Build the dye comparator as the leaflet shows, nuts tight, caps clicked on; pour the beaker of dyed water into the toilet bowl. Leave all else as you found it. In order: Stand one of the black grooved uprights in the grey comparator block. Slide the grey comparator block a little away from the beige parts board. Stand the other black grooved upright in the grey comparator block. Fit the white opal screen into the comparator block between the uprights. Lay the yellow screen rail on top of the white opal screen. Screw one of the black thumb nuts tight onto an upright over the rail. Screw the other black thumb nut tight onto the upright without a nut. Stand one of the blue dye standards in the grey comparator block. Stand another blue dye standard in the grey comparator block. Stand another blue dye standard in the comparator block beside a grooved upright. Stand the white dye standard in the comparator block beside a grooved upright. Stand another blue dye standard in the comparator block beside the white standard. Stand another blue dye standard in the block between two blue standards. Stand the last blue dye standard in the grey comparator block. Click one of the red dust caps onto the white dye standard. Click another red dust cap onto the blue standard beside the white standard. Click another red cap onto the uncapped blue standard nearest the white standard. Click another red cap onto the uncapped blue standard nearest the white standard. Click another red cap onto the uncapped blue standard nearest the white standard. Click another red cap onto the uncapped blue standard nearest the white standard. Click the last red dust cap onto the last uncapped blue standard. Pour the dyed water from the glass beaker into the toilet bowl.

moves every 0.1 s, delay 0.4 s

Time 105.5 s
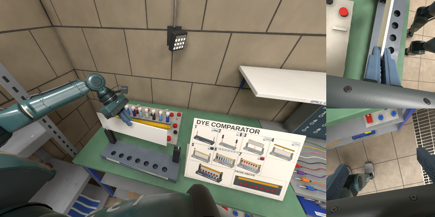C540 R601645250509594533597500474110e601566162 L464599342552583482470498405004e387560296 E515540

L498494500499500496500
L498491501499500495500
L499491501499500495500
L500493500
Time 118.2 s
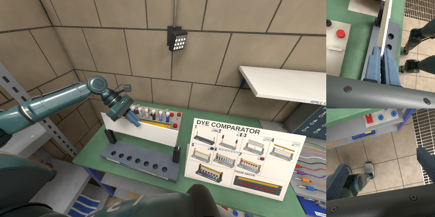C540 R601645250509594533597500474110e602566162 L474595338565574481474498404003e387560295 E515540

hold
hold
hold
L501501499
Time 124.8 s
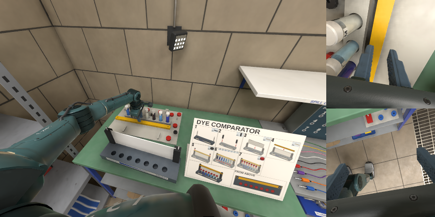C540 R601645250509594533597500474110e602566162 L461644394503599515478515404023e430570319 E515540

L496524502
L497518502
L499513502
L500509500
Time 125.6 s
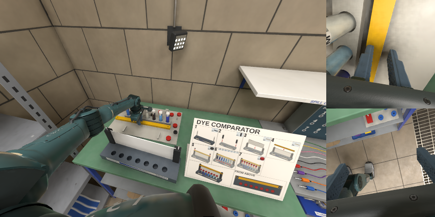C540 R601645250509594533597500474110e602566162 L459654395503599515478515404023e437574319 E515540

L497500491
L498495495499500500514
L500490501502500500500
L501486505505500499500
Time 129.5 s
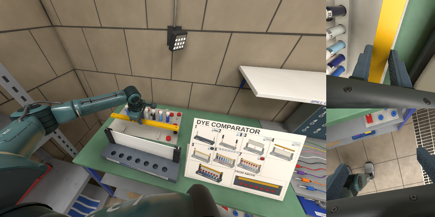C540 R601645250509594533597500474110e602565162 L469622368506597524475524406027e407564312 E515540

L502487461498501500500
L502497470
L501502483
hold
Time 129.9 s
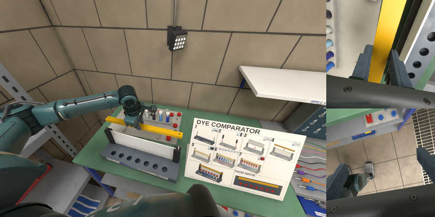C540 R601645250509594533597500474110e602565162 L471612350506597522474523406027e400561308 E515540

hold
hold
L499501501501501500500
L498504501502501500500
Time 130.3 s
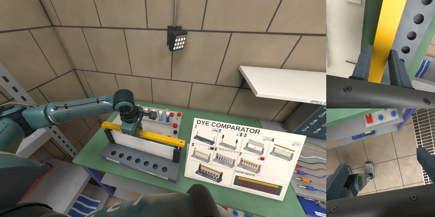C540 R601645250509594533597500474110e602565162 L471610339506598521473522406027e397560306 E515540

L496505501503501500500
L497504502503500500500e497497498
L498502501
hold
hold
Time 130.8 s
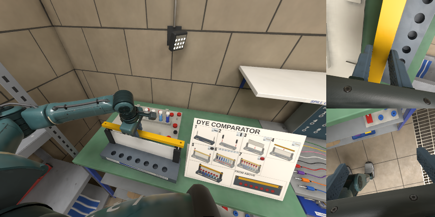C540 R601645250509594533597500474110e602565162 L471611340506597522472522407027e396560306 E515540

hold
L500500500
L500502500501500500500
L500503500
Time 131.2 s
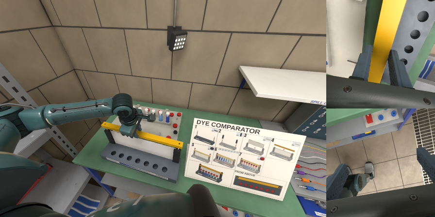C540 R601645250509594533597500474110e602566162 L470613340506597524472525407027e395560305 E515540

L499503500
L499505500
L499506500
L499508500
L499509500
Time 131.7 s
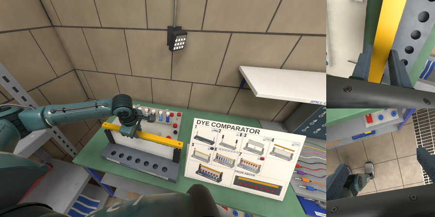C540 R601645250509594533597500474110e602566162 L470613340506597525472526408027e395560305 E515540

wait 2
L499506500498500501500
L499503499
L499499499498500501500
L499496499498500501500
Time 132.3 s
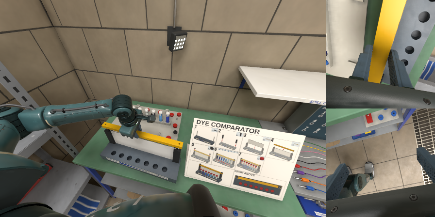C540 R601645250509594533597500474110e602566162 L470613341507596526472527408027e395560305 E515540

L500494500
hold
hold
hold
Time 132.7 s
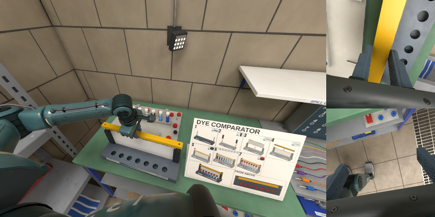C540 R601645250509594533597500474110e602566162 L470613340506597524472525407027e395560305 E515540

L500501499501499500500
hold
L500502500501500499500
L500503500
L499504500
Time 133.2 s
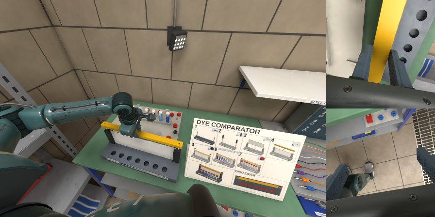C540 R601645250509594533597500474110e602565162 L470612340505597523472523407027e395560305 E515540

L500503500
L500503500
L500503500
hold
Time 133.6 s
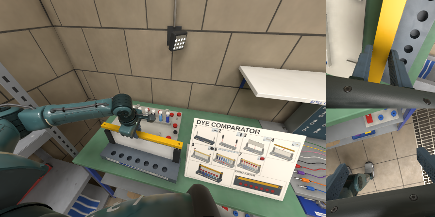C540 R601645250509594533597500474110e602566162 L470613340506597524472525407027e395560305 E515540

hold
hold
L500502499
L500505499
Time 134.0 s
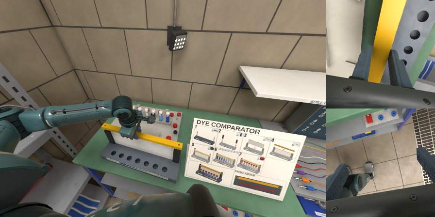C540 R601645250509594533597500474110e602566162 L470615340506597524472525407027e395561304 E515540

L500507500
L500507500
L500507500
L500506500
L500504500
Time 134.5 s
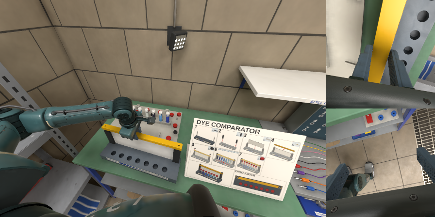C540 R601645250509594533597500474110e602566162 L469616340506597524472525407027e395561304 E515540

L500502499
hold
hold
L500503499500500500517
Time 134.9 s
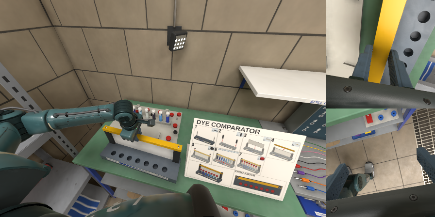C540 R601645250509594533597500474110e602566162 L469619340506597525472525407027e395562304 E515540

hold
L500502500
hold
hold
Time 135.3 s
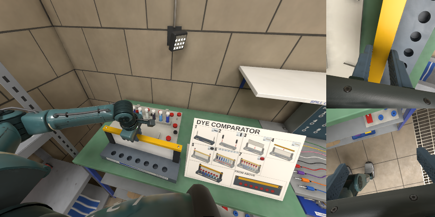C540 R601645250509594533597500474110e602566162 L469619340506597525472525407027e395562304 E515540

hold
L500491500
L500475500
L500459500
L500448501
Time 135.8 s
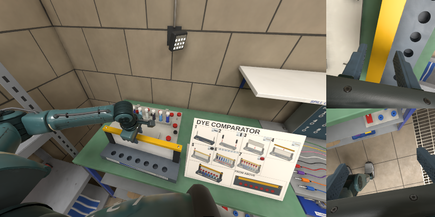C540 R601645250509594533597500474110e602566162 L469620340506597525472525407044e395562304 E515540

L500444500
L500442500
L500446500499500501500e507480510
L500453501e506480509
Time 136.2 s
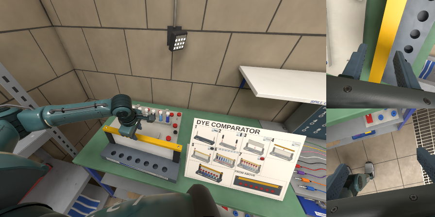C540 R601645250509594533597500474110e602566162 L470611340506597525472526407044e395559304 E515540

L500468501
L500485500
hold
hold
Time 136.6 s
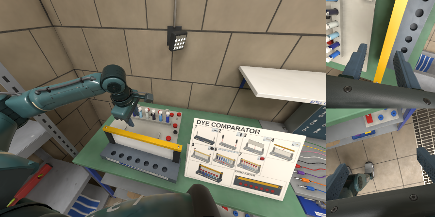C540 R601645250509594533597500474110e602566162 L470590340506597525472526407044e396551308 E515540

hold
hold
B500500499
B499501494
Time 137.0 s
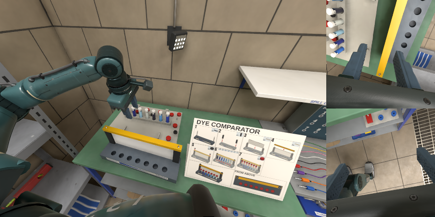C540 R601645250509594533597500474110e602566162 L469579340506597524472525407044e397548309 E515540

B498504485
L500500500 B497507473
B497509462
B496512451
B494514442
B493516434
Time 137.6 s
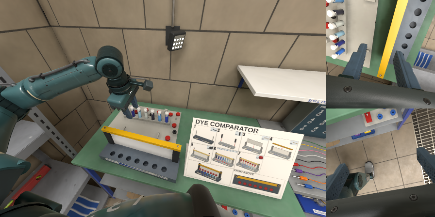C540 R601645250509594533597500474110e601565162 L469579340506597524472525407044e397548309 E515540

B493517428
B493519423
B493520419
B493520417
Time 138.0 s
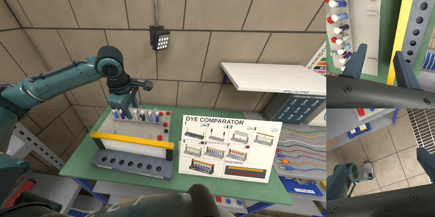C540 R601645250509594533597500474110e601565162 L469579340506597524472524407044e397548309 E515540

B493520417
B493520419
B493519423
B493518427
